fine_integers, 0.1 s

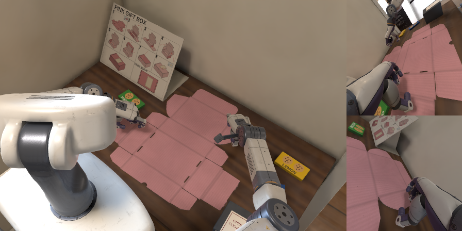R 673 46 799, 11 13 -98, 64 75 18, 30, tips 16 16 107, 16 78 108, 6 44 74, -10 40 66, -21 39 60. L 436 338 809, 9 -11 -99, -61 78 -14, 31, tips 17 -15 107, 16 -78 108, 6 -44 74, -10 -40 66, -21 -39 60. Base. Camera -14 -301 1866, 45 42 -79, 67 -74 -1
67324,4634,79925,10598,28814,2562,3012,1611,1589,10692,1606,7842,10755,599,4359,7429,-977,4022,6614,-2135,3926,5972,43616,33785,80882,-10097,29137,-2012,3113,1676,-1455,10741,1609,-7773,10786,604,-4364,7436,-959,-4007,6588,-2123,-3936,5961,0,0,0

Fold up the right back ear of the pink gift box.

63638,3096,81325,8999,29518,2665,2986,1595,1567,10634,1545,7864,10740,599,4287,7432,-982,4030,6541,-2153,3854,5973,44132,28306,81346,-9329,29570,-1502,3077,1583,-1500,10746,1611,-7756,10762,605,-4328,7464,-963,-4005,6653,-2106,-3936,5973,1,-14,1
